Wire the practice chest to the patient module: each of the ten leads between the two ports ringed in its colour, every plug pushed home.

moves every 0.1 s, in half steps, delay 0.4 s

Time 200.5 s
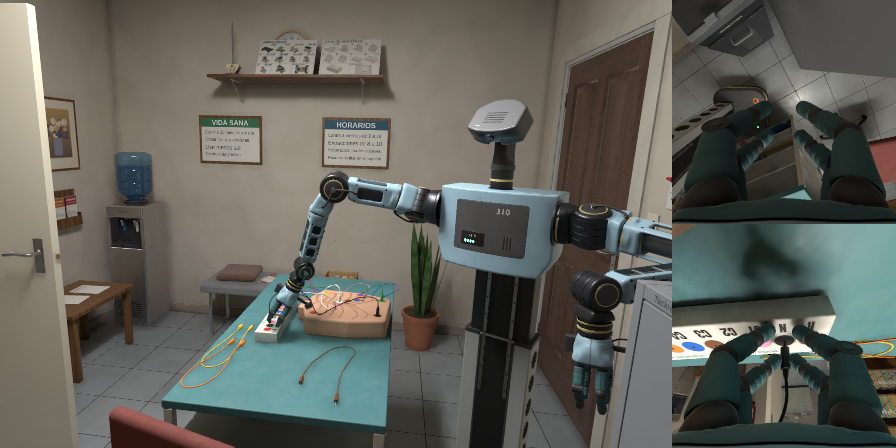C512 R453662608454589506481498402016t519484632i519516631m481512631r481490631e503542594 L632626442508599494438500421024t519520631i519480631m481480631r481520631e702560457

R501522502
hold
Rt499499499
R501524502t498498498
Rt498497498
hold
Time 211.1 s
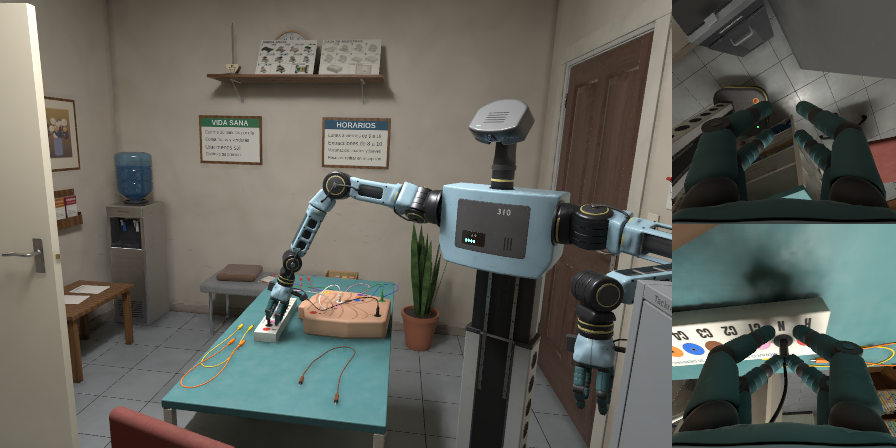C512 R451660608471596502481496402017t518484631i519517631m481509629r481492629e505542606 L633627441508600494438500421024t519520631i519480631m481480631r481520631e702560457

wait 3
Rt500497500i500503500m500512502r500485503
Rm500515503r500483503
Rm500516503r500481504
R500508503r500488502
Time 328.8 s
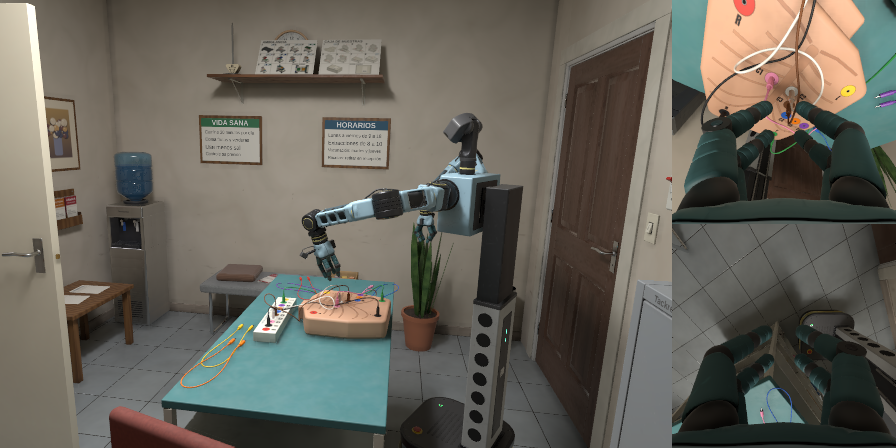C512 R622630803507599507579498438024t518480631i519520631m481520631r481480631e672521801 L501630642531595507460506591023t518520631i519480631m481481631r481520631e546556600

L511498514500490497500
L520498533499480496500
L529498553494464492500
L538500564492452489500
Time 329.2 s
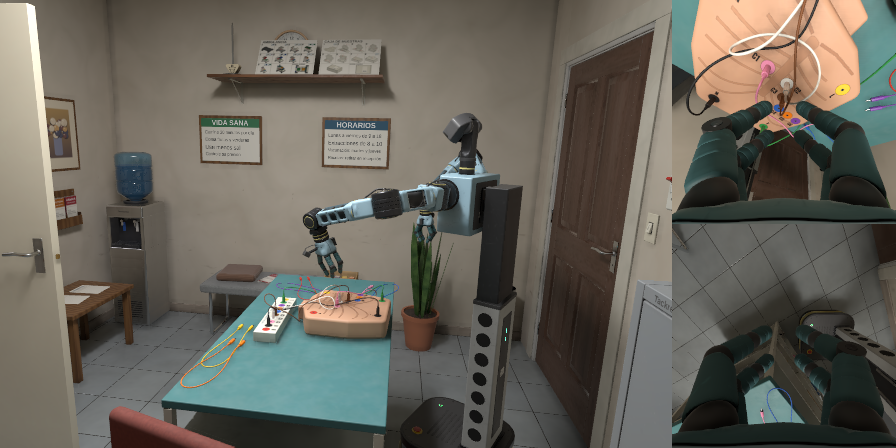C512 R622630803508599507579498438024t518480631i519520631m481520631r481480631e672521801 L503628645533594509449510586024t519520631i519480631m481481631r481520631e546556600

L545498577489438486500
L548498581488430481500
L552498583486424478500
L551498582486422475500
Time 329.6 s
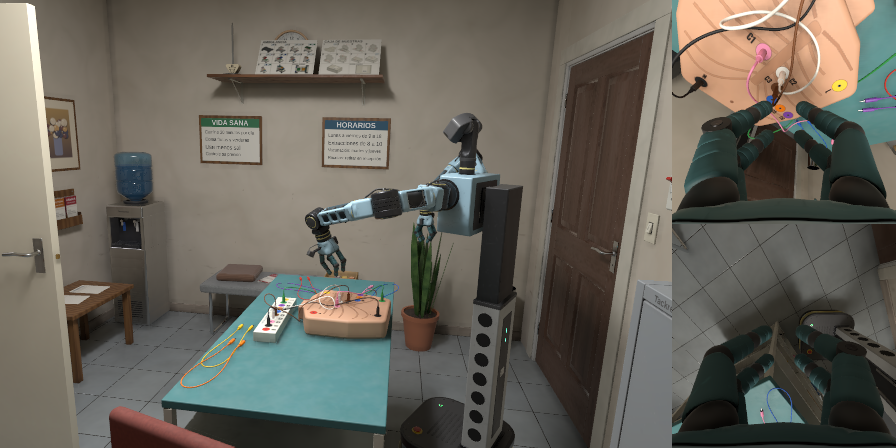C512 R622630803507599507579498438024t518480631i519520631m481520631r481480631e672521801 L505628650534593511441512580024t519520631i519480631m481481631r481520631e546556600

L550498580484422472500
L549496579483422470500e483496518
L549496579483422468500e483496518
L547496577482422466500e482494519
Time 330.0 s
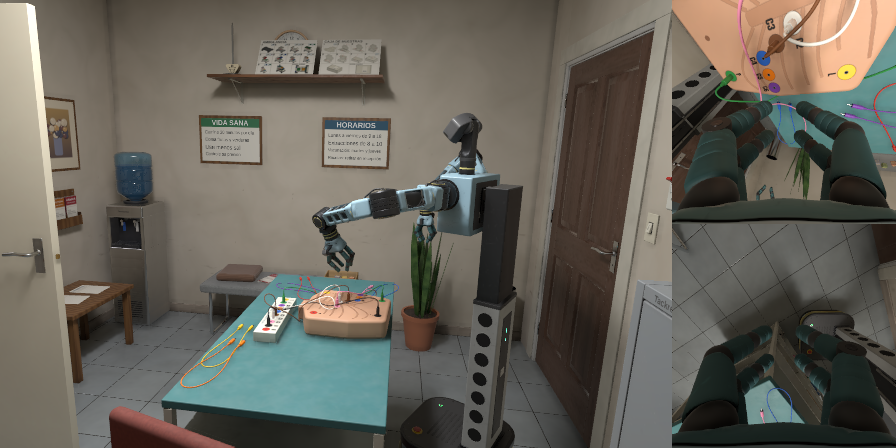C512 R622630803508599507579498438024t518480631i519520631m481520631r481480631e672521801 L514628666538590520414527543024t519520631i519480631m481481631r481520631e544556602

L545496577481424464500
L545494577480426463500
L543492578480428460500
L541494579480428460500
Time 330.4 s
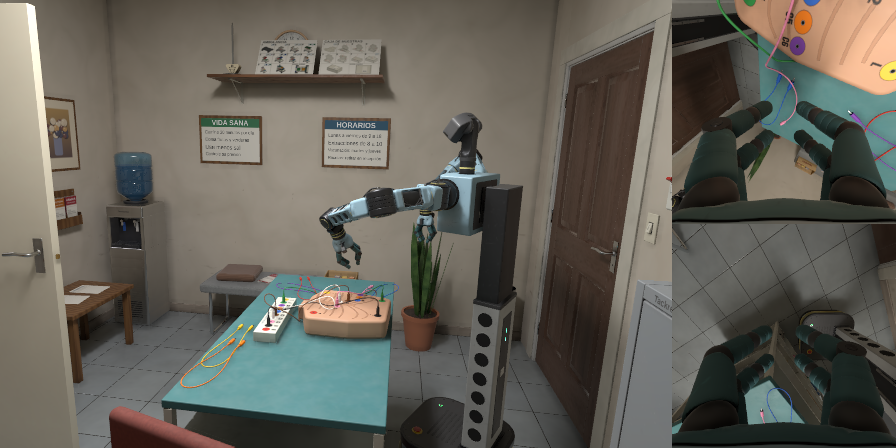C512 R622630803508599507579498438024t518480631i519520631m481520631r481480631e672521801 L523628681542586530411545496024t519520631i519480631m481481631r481520631e542556605

L540496580479430458500
L538500581478432457500
L537506583477432452500
L534512582479434451500e472500556
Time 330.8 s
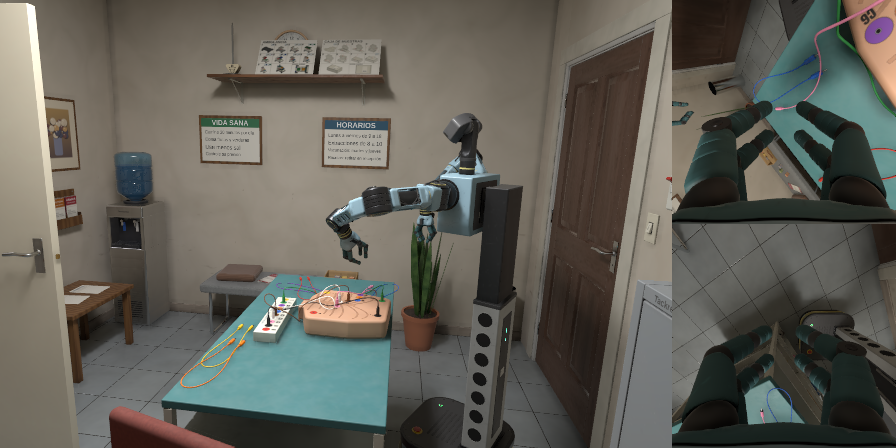C512 R622630803507599507579498438024t518480631i519520631m481520631r481480631e672521801 L529627693545581538431559458024t519520631i519480631m481481631r481520631e539555609

L531524579477434450500e474506562
L527532577477436450500
L523546570475438446500
L521558564475440446500
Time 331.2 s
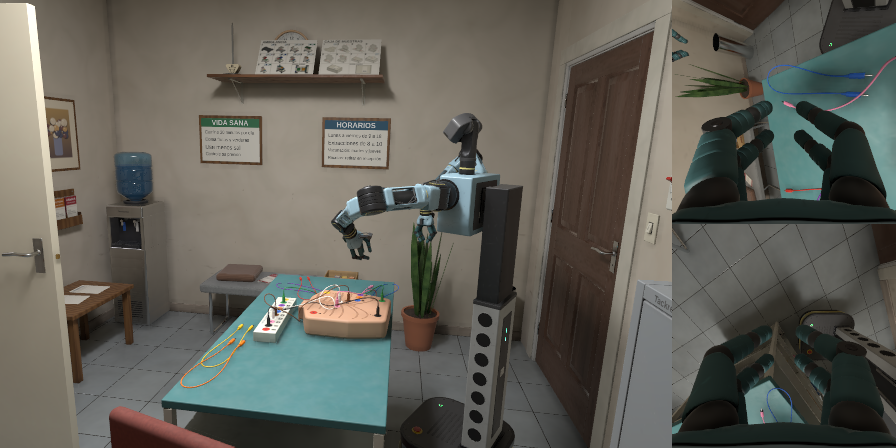C512 R622630803507599507579498438024t518480631i519520631m481520631r481480631e672521801 L537627710548573548479563425024t519520631i519480631m481481631r481520631e535555616

L516570558474442445500
L512580553475444444500
L507584547478448447500
L508586541479454451500
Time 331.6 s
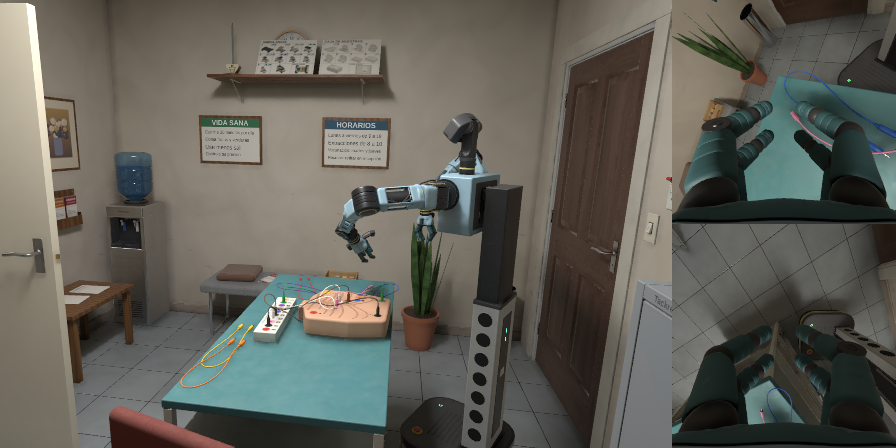C512 R622630803507599507579498438024t518480631i519520631m481520631r481480631e672521801 L542633724551565557528549418024t519520631i519480631m481481631r481520631e530557627

L508582534482462459500
L508574527485470466500
L507560520493482480500
L507546512497492492500
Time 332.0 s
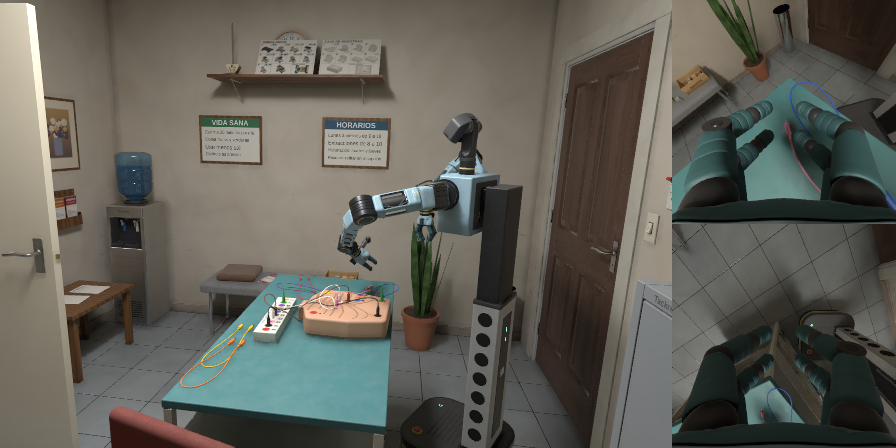C512 R622630804507599507579498438024t518480631i519520631m481520631r481480631e672521801 L544647734552557564566520428024t519520631i519480631m481481631r481520631e529567638

L505526506
hold
hold
L500500497
